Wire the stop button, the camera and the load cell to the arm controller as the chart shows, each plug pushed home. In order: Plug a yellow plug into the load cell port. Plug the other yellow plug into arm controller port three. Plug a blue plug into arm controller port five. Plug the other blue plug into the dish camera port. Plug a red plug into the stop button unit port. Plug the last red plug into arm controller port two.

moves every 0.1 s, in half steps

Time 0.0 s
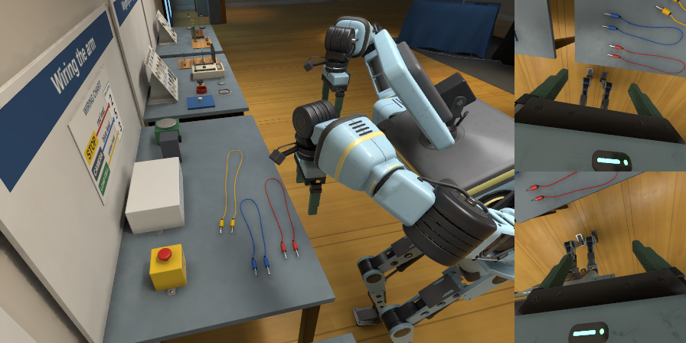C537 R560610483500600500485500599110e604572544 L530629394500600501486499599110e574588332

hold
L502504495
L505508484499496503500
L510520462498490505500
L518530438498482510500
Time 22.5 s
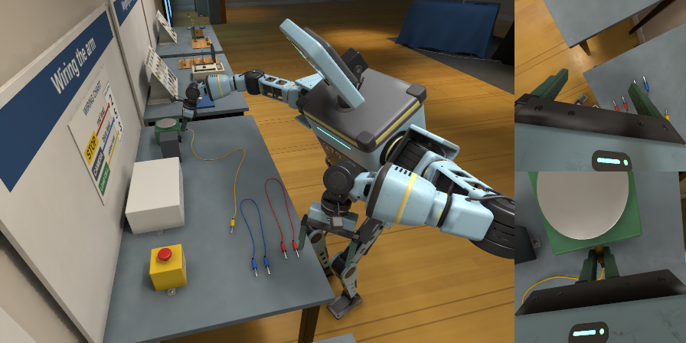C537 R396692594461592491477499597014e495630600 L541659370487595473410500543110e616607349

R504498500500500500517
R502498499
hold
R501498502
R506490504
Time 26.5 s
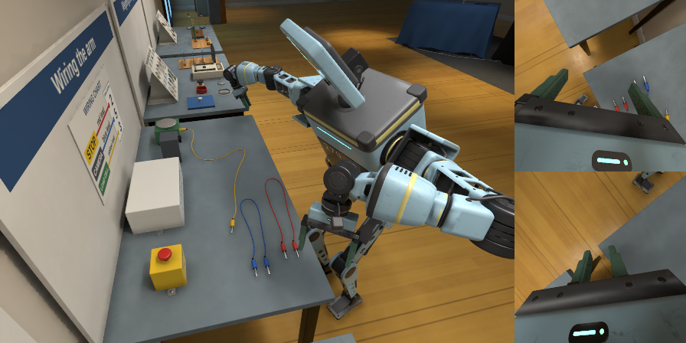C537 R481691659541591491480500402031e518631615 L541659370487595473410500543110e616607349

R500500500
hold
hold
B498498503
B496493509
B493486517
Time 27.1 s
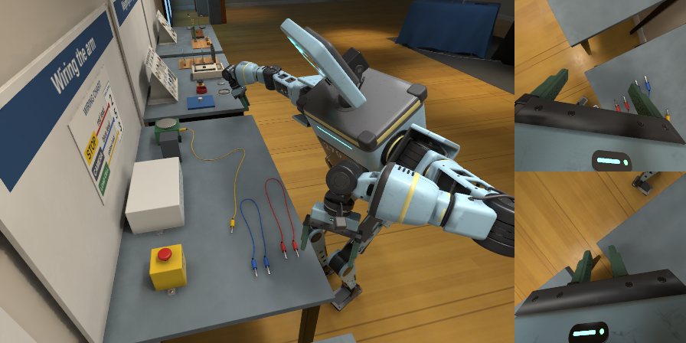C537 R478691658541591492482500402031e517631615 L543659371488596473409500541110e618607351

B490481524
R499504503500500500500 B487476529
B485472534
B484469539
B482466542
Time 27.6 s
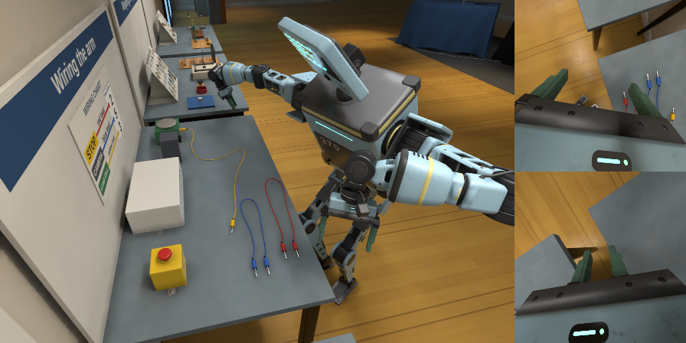C537 R458691658542591498494500400031e503631620 L557659381491595472404500530110e633607369

B481464544
B481462546
B481462547
B481463546
B482464544
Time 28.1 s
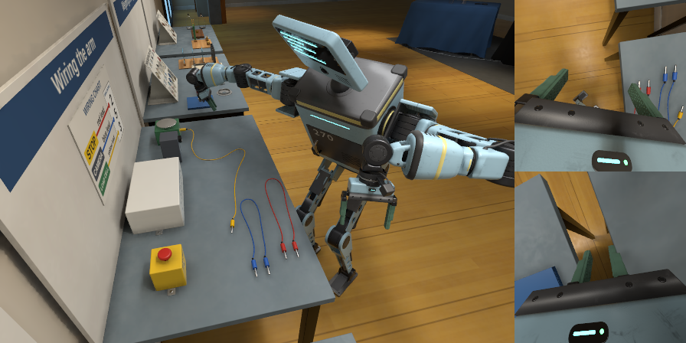C537 R429691654542591505511500401031e481631624 L575659398496595470401500513110e652607398

B483467541
B484470537
B486474533
B488478528
B491483521
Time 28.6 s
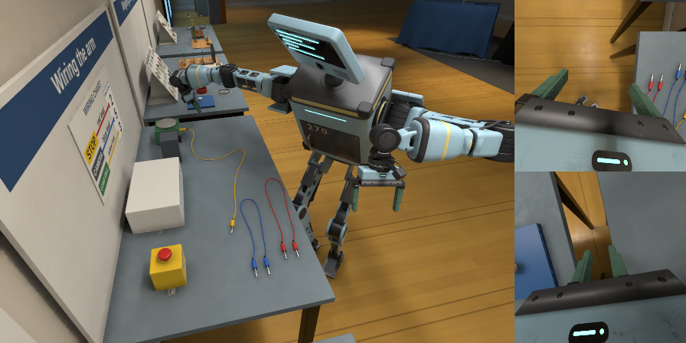C537 R409691648541591510523500403031e463631624 L586659412500595470400500500110e663607423

B494488514
B497493508
hold
hold
hold
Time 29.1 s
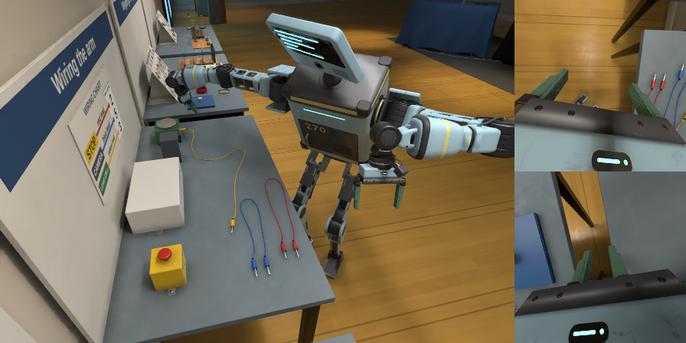C537 R406691647541591511525500403031e459631624 L587659414500595470400500498110e664607429

hold
hold
R505498491500494500500 L510496493500502500460
R509494478500488500500 L522492482498504501460
R517490463498476501500 L544486467497506499460
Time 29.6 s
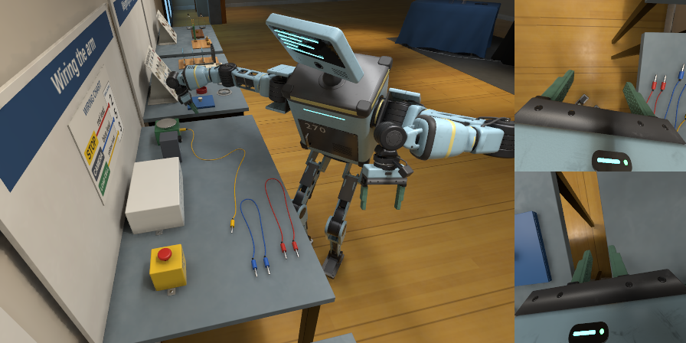C537 R407690643540591513532500405031e462631627 L590658412500595470400500501083e667608430

R522486454499464503500 L559480458496508500460
R525482446499454503500e542484540 L572476447496512500460
R526480436497446504500e536464533 L585472436494514501469e564540540
R527480429497440504500e532454524 L592470428493516499500e562542541
R529480428496438502500e524464517 L596470428493516499500
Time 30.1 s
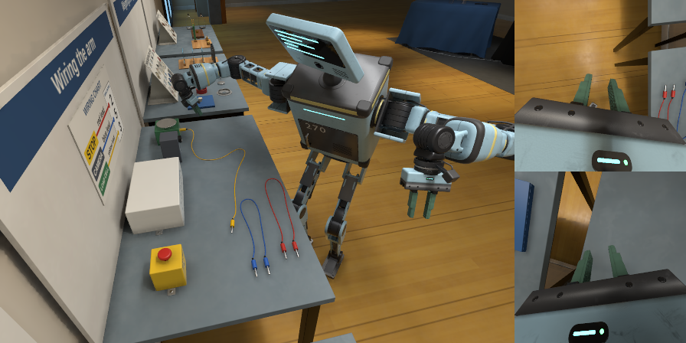C537 R415686627526592529572501430031e472624637 L611651395495594465401500513030e683617439

R528482426496438500500e523480515 L594466429493516499500
R526484427496438500500e517492512 L593468430494516501500
R526482427496438500500e513496509 L585470436494516501500
R527482424495438498500 L571476445494514501500
R527482424495438498500 L551482459496510500500
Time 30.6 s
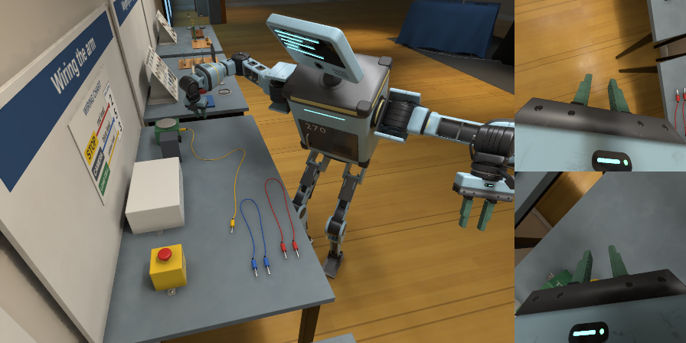C537 R422681607507593535598500481031e477621640 L633643378489591461404499527030e692623447

R526482425495438498500 L532488475
R525484423495438498500e494504496 L516496488497502499500
R527484422495438498500e490508494
R528482421495438498500e490504494 L500500500
R528482421495438498500e486502489
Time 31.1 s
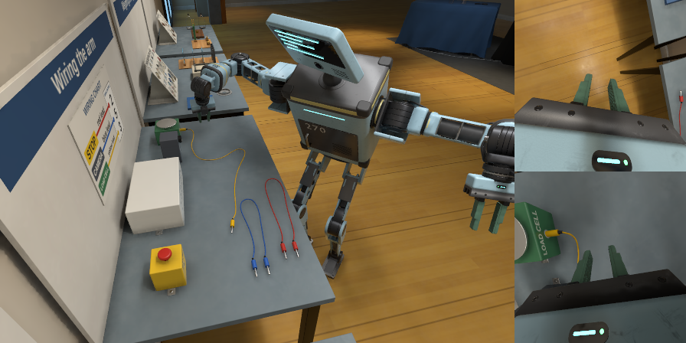C537 R429676588489595531594500534031e475621639 L636642376488591460404500528030e693623448

R528482421496438495500e480504487
R527482420496438495500e473510482
R527484420496438495500
R529484419496438497500
R532484420497438495500
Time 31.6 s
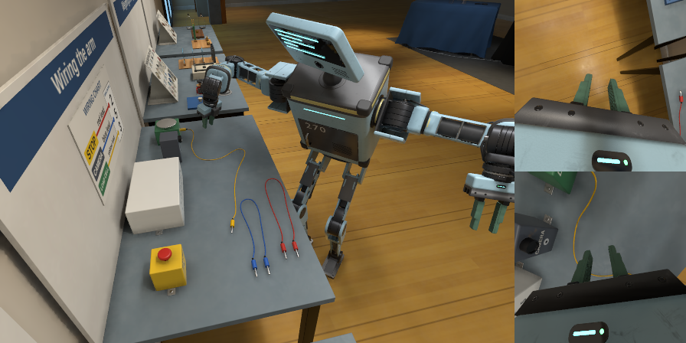C537 R438671565476596516555500583031e468623633 L636642376488591460404500528030e693623448

R532482420497438495500
R530482421497438495500
R530482421497438495500
R532482420497438495500
R534482419500438496500
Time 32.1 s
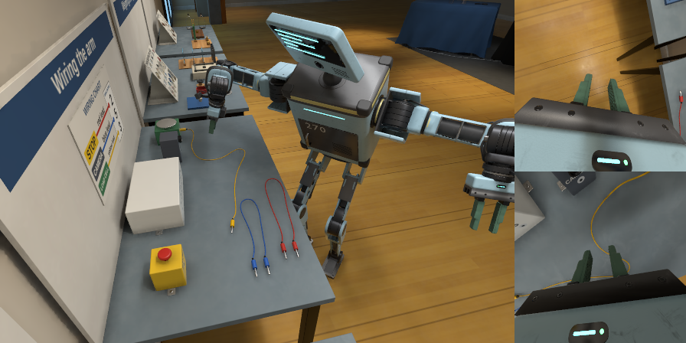C537 R447666543475597500500500600031e457624622 L636642376488591460404500528030e693623448

R534482419500438496500
R534482419500438496500
R535482421500438496500
R533482422500440496500
R531482427502446495500e472498429 Le500502500
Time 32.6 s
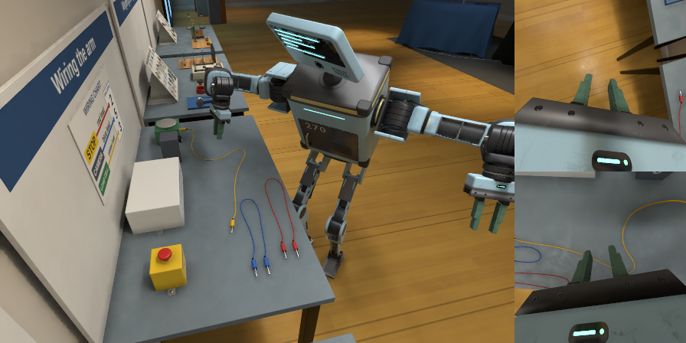C537 R457661522482598489446500584031e446626603 L636642376488591460404500528030e693623448

R530484434500454496500
R524488448501466497500
R515494468502480499500
R508496485500492500500
R502498495
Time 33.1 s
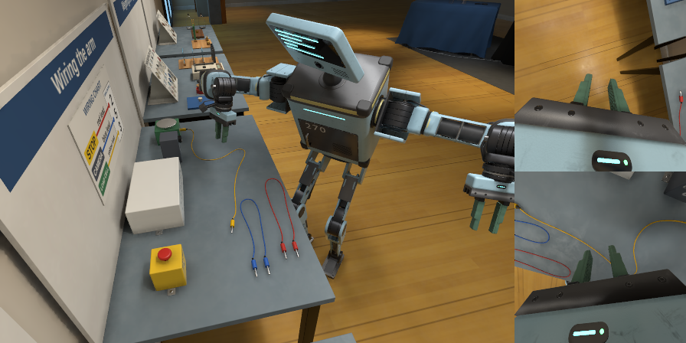C537 R461658512486598486429500570031e442625590 L636642376488591460404500528030e693623448

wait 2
R500500500
B501502495
B503505487
B504509477
B506512468
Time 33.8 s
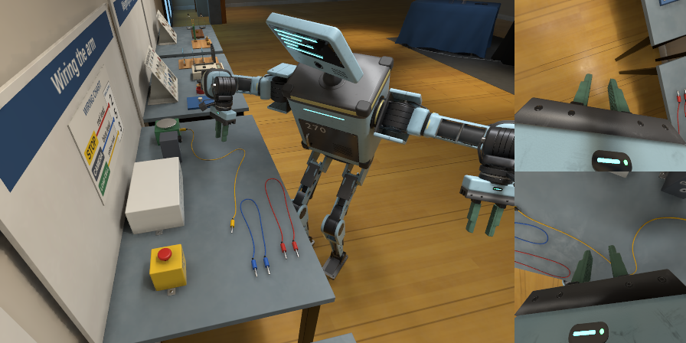C537 R461658515485598487432500573031e445625593 L631642372487591460405500532030e690623442

B507516459
B509519451
B511521444
B513523437
B514525431
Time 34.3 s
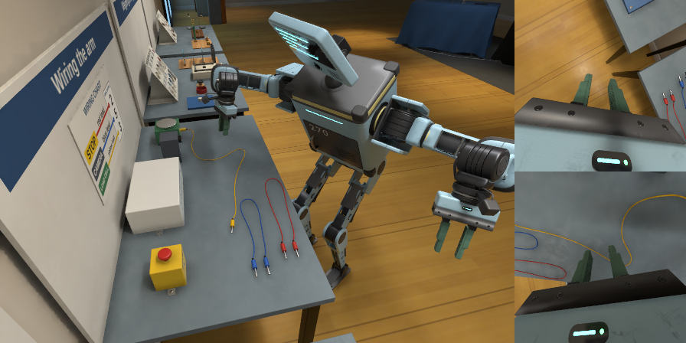C537 R462658529483598489447500585031e460625609 L602642357480591463413500549030e673623415

B514527426
B515529422
B516530419
B516530418
B516530418
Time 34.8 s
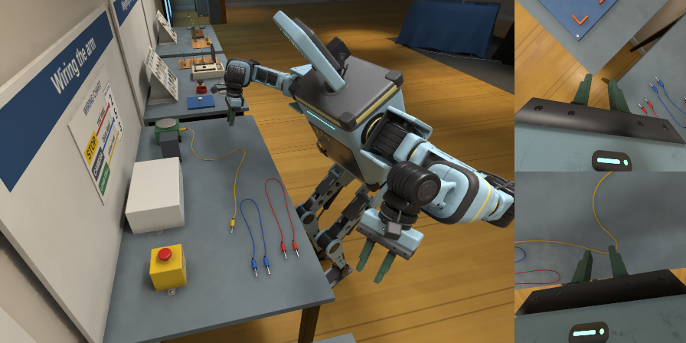C537 R468658550481598495473500596031e490625627 L552642345470591471431500572030e637623379

B516530419
B516530420
B516529422
B515527426
B513525431
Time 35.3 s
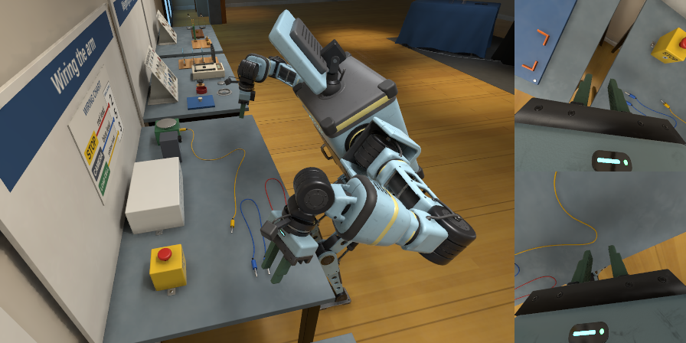C537 R479658568480598501502500600031e523625636 L501642347463591481454500589030e592623356

B512523437
B511521445
B509518452
B507515460
B506512468
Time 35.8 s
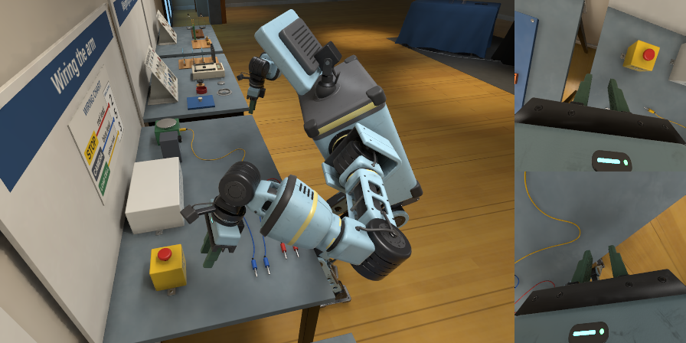C537 R490658578481598505522500598031e546625636 L467642358460591489473500596030e558623348

B504508478
B502505487
hold
hold
hold
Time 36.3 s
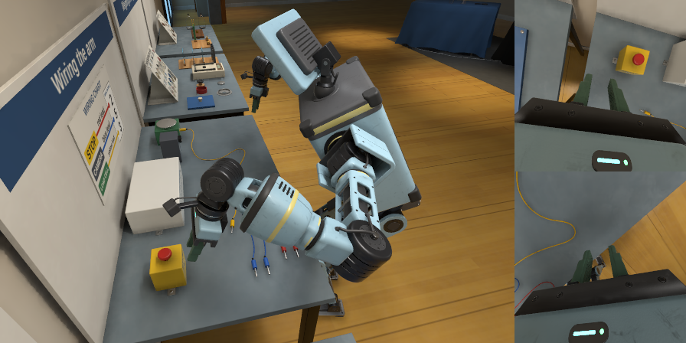C537 R493658580481598505526500596031e551625635 L460642361459591490477500597030e551623347

hold
hold
L495508494
L489520487
L477542476
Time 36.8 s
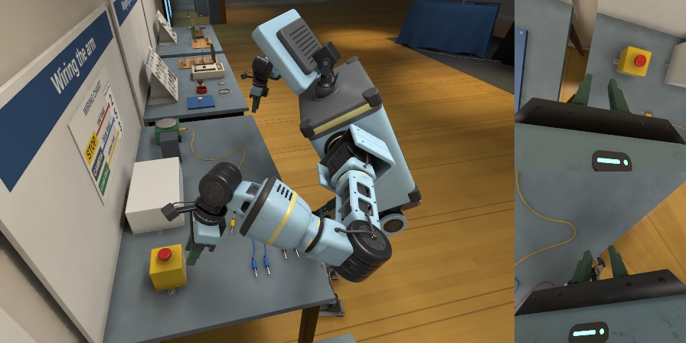C537 R493658580481598505526500596031e551625635 L458645359459591490477500597030e551623347

L466560463
L458572456
L456578455
L457582454
L458584456
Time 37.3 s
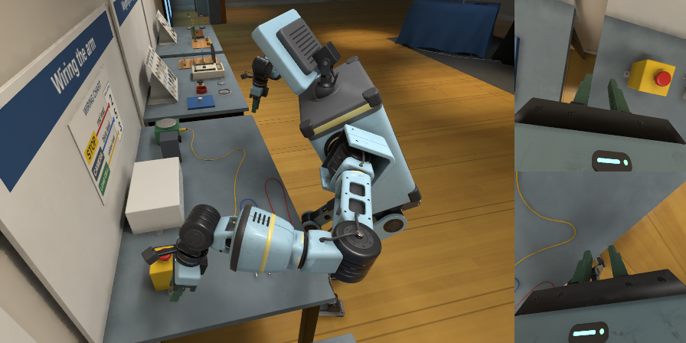C537 R493658580481598505526500596031e551625635 L449663349460591490477500597030e547624348

L459584458
L464584462
L472576469
L479564479500498500500
L488542490
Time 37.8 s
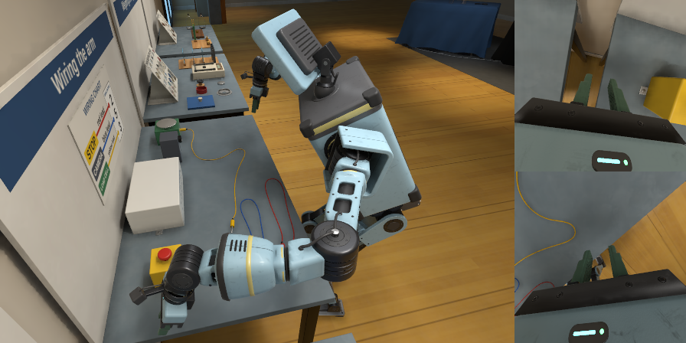C537 R493658580481598506526500596031e551625635 L440685339460591490476500597030e539626350

L494524496
L499510498
hold
hold
L505498511500498500500
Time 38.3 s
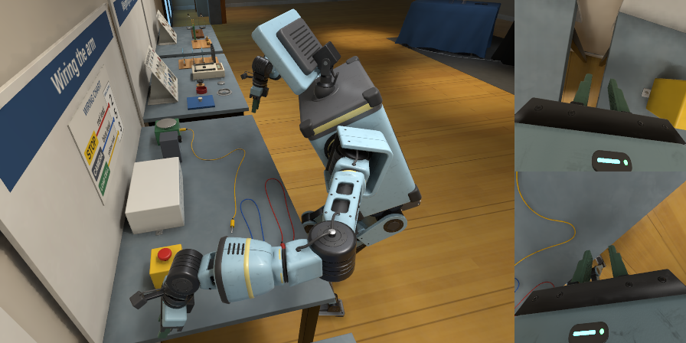C537 R493658580481598506526500596031e551625635 L440687339460591490476500597030e538627350

L514494524500494500500
L526486549501484502500
L540482572501474502500
L548480588500466500500
L551478595500462500500
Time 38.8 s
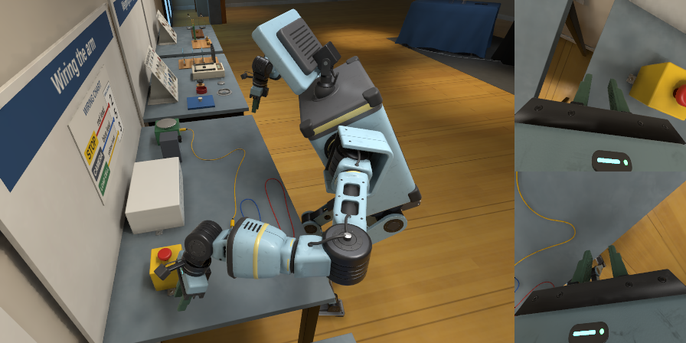C537 R493658580481598506527500596031e551625635 L449683356462591482456500590030e545627348

L550478598500462500500
Re498500501 L550480598500462500500e487486504
L551482600500462500500
L550482602500462500500
L550486602500462500500
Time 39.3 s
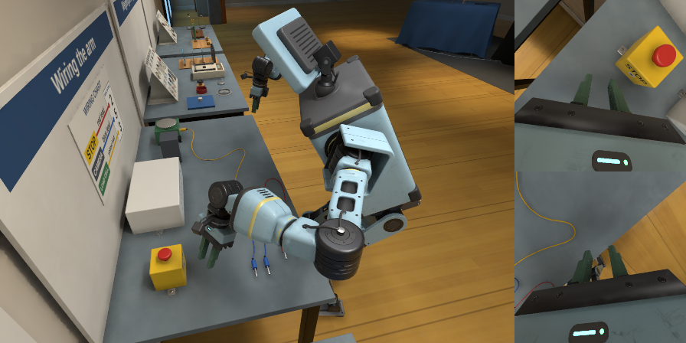C537 R493658580481598505527500596031e551626635 L463677383470590470428499570030e541625350

Re498500501 L550486602502462499500e435476525
L548488603501462497500
L547488604501462497500
L544492608502462499500
L542494609500462500500e404476567
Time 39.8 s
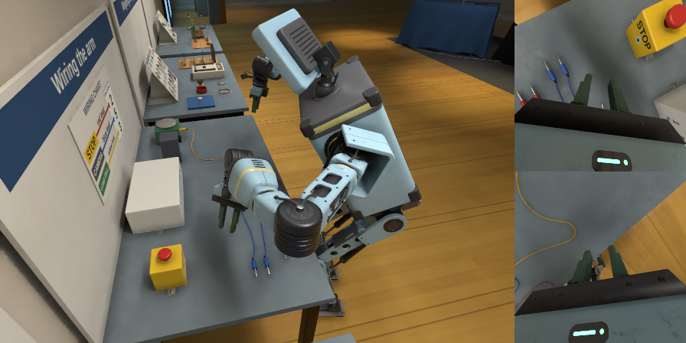C537 R493658580481598506527500596031e551626635 L475675407481591463410499543030e521619359

L539500610502462499500e405462582
L532506611502462499500e409450596
L520520608502464499500e416454606
L504534598502464499500e426480603
L483548566501468497500e446512576
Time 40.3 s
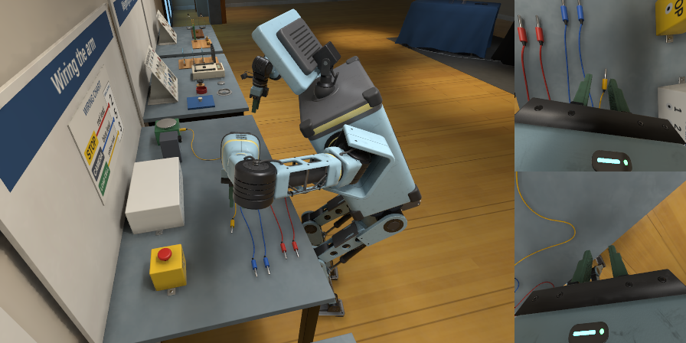C537 R493658580481598506527500596031e551626635 L481679438496591458400499507030e498610384

L469550533502476499500e467530543
L471540510502486499500
L480522501501494502500
L490508498501498502500
hold
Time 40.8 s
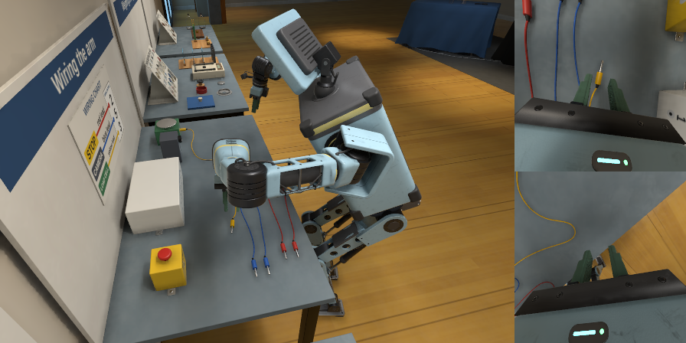C537 R493658580481598505526500596031e551626635 L476687440501591458400500498030e493615390

hold
hold
L500514500
L499528498
L498542496499500498500
L498550496
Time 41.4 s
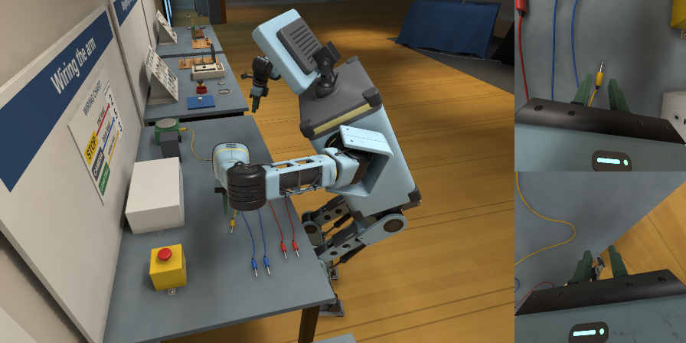C537 R493658580481598505526500596031e551626635 L476691439501591458400500498030e492617391

L498550496
L497544499
L500532500
L500522500
L500510500
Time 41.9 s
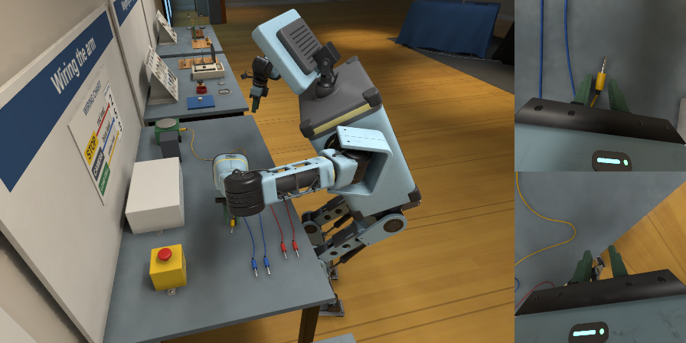C537 R493658580481598505526500596031e551626635 L476702439501591458400500498030e491623392

hold
hold
L500500500500498500470
hold
hold
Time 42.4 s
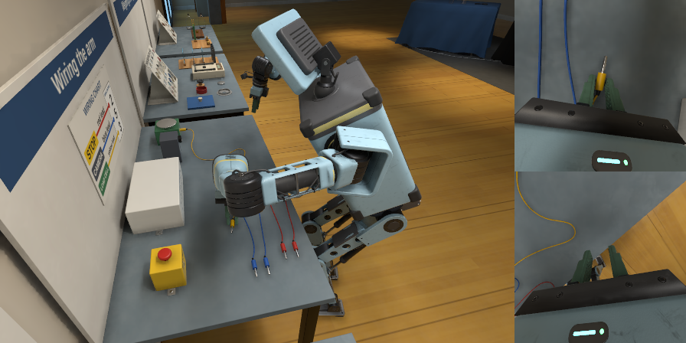C537 R493658580481598505526500596031e551626635 L476703439501591458400500497014e491624392

hold
hold
hold
L500486500500502500500
L499470503500504500500e503478496
L494444510500516500500e503462501
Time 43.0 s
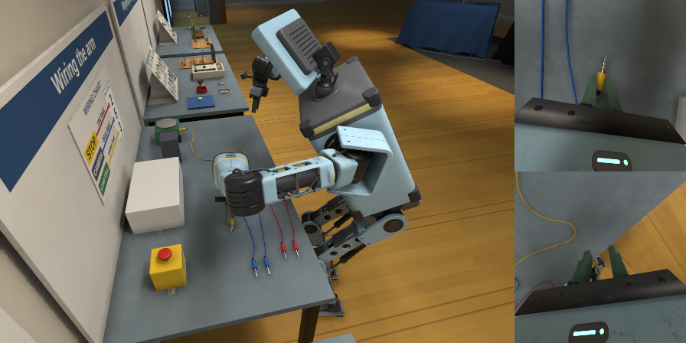C537 R493658580481598505526500596031e551626635 L476700439501591458400500498014e492622392

L488424517500532500500e504454503
L481420534500546500500e500450518
L472432552500554500500
L465458570499558498500
L458476583500560500500
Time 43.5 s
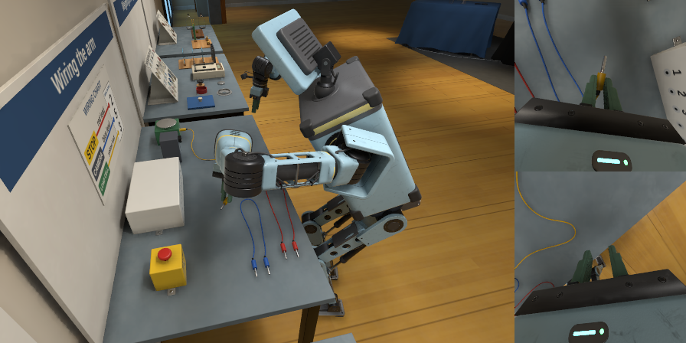C537 R493658580481598506526500596031e551626635 L470682450484591462408500540014e490611398

L456498586500558500500
L456510586500558500500
L451520582500558500500
L446524576501558502500
L438530564501558502500
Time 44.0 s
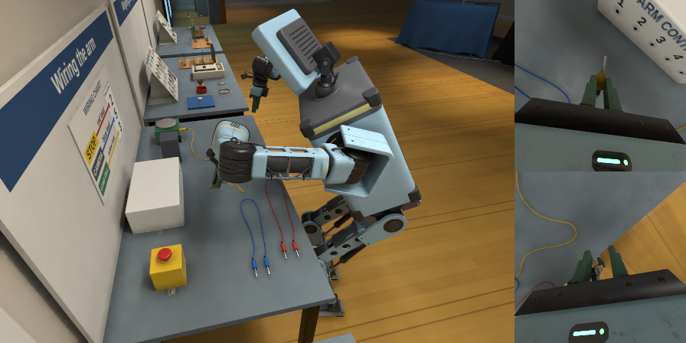C537 R493658580481598506527500596031e551626635 L457685472466591475442501581014e485613412

L432534551500556500500e491516522
L431534532500546500500
L438530515503534501500
L456524501503520501500
L473514495500508500500
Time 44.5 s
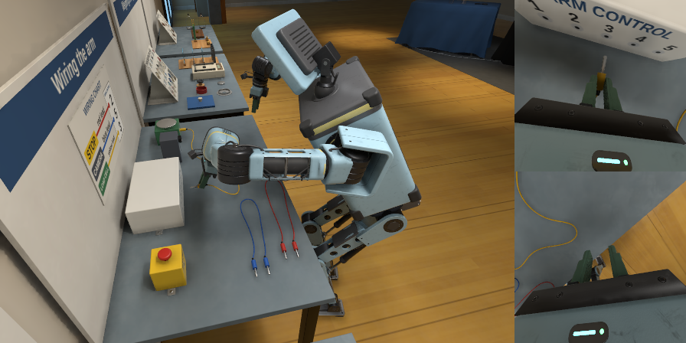C537 R493658580481598506526500596031e551626635 L441693480459591490476500597014e484618415

L487508497
L496502500500500500500
hold
hold
L498500496
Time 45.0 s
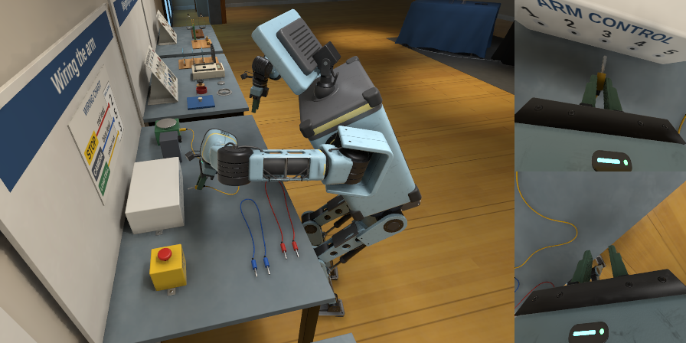C537 R493658580481598505526500596031e551626635 L439693480459591490477500597014e484619416

L496500491
L490500489
L488500488
L484500490
L483500493
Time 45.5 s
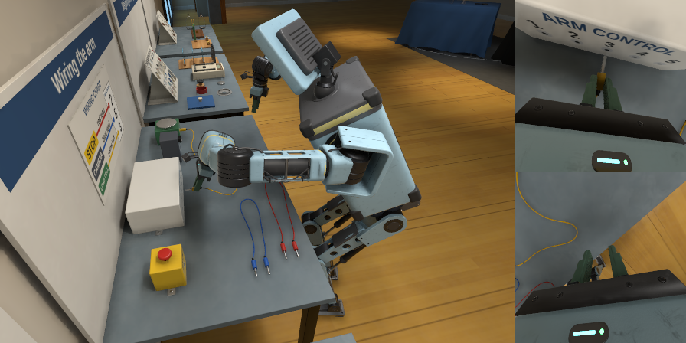C537 R493658580481598505526500596031e551626635 L436694477460591490477500597014e484619414

L482500495
L483500497
L483500497
L482498495
L484500495
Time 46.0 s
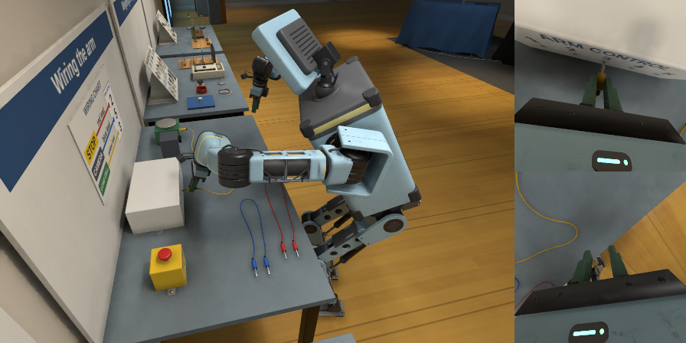C537 R493658580481598505527500596031e551626635 L432693477460591490477500597014e484620414

L484500495
L481500494
L479500493
L479500493
L474500493
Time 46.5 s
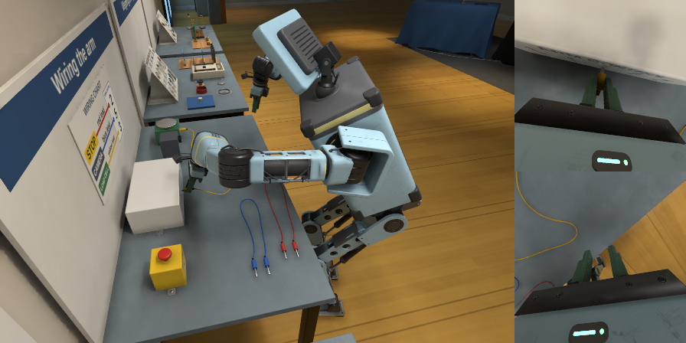C537 R494658580481598505526500596031e551626635 L429693476461591491477500597014e484620415

L469500491
L469502491
L476500492
L481500494
L489500496
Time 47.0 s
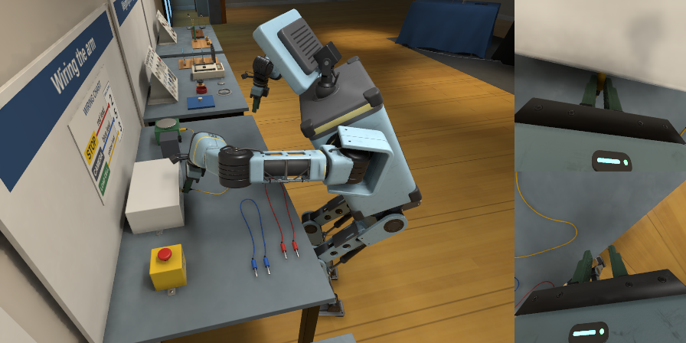C537 R493658580481598505526500596031e551626635 L427693475461592490477500597014e484621416

L495500498
L500500500
L504500500
hold
hold
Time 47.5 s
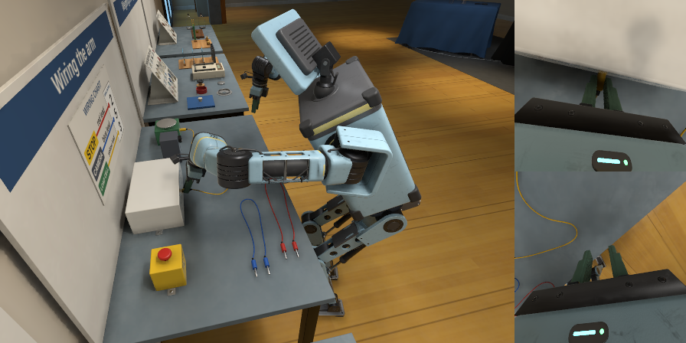C537 R493658580481598505526500596031e551626635 L427694475459591490477500597014e484621415

R495502489500496500500 L503500501500500500517
R485506478501490502500 L502500499
R470514457500476504500
R457518439501464506500 L500498500
R448522425501456506500e433504473 L504488500
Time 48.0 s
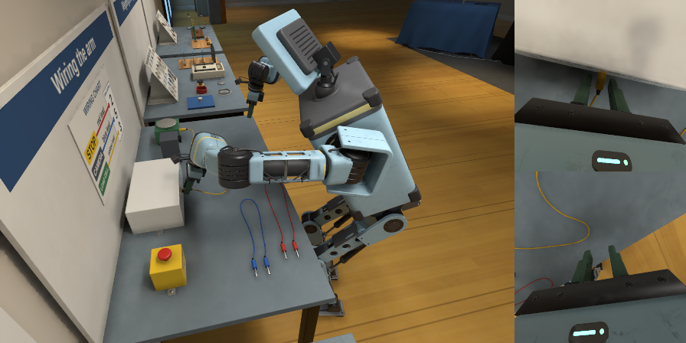C537 R486661570477597502506500600031e542627632 L427693475459591490477500597031e484621415

R447524419499450507500 L514474497
R446524417497448508500 L533452481501500497500
R446526417497448508500 L553436463500502496500
R446526417497450508500 L567430445502504495500
R448526416495450509500 L575436430502504490500
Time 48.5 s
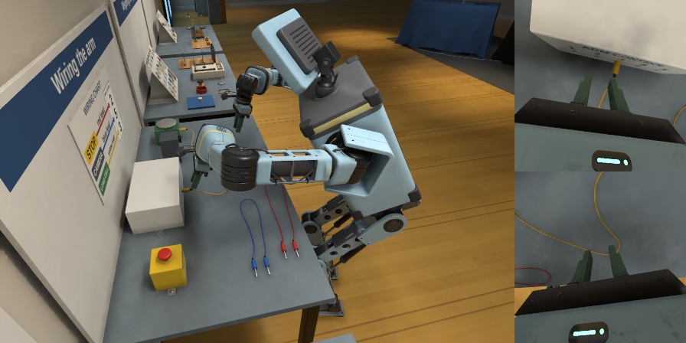C537 R473667550473596490465500594031e525631622 L437680468461592492478500598031e488612403

R448528416495450509500 L576444418501504488500e550462406
R449530418495448507500e451518455 L577452416501504488500
R450532420494448505500e455518453 L578458410501504488500
R450530420492450506500e458522451 L579462408501504488500
R452536421492450506500e457524445 L579466406501504488500
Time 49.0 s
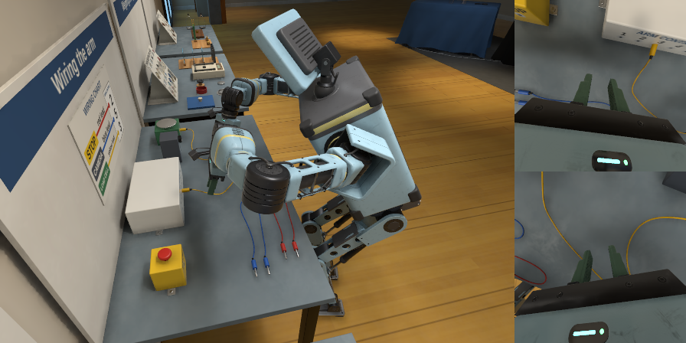C537 R458676525477593471423501564031e511637609 L460667443471595495482500598031e504606378

R455540426494452505500 L576468405501504488500
R463540438494458505500 L576470405501504488500
R472538451495468503500 L573474408501504488500
R484530472496480502500 L565478419500502491500
R492520488498490501500 L552482434501502493500
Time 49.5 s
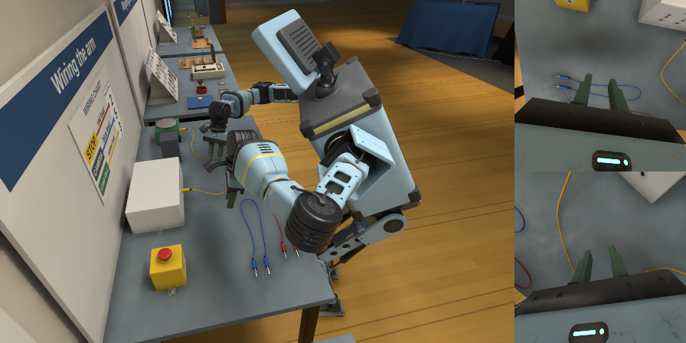C537 R451685512485591462407500538031e504643597 L478659420478598497486500599031e528612357

R497510499498496501500 L536490456499502494500
R500504500 L519494475
L507498488
hold
hold
hold
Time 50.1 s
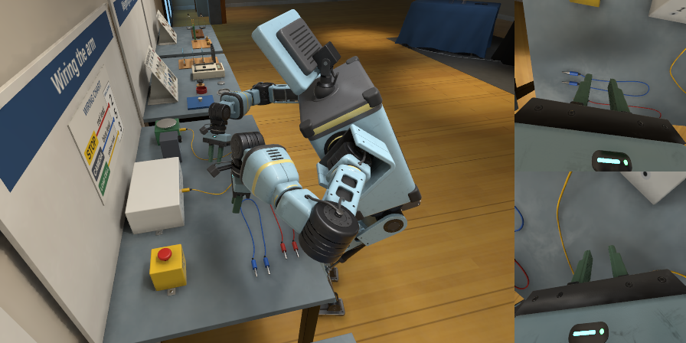C537 R451686512485591461407500537031e504644597 L482658415480598497486500599031e535615353

B499501503
B496505512
B492512526
B488518540
B484523551
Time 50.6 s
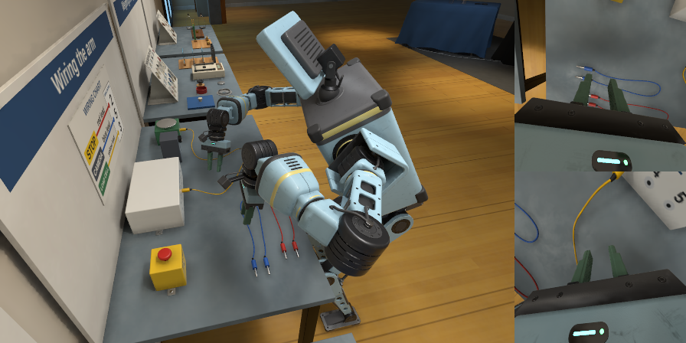C537 R453686494488591460404500528031e500644587 L492658400481598495478501597031e547615345

B480528560
B477531568
B476532574
B475533576
B475533575
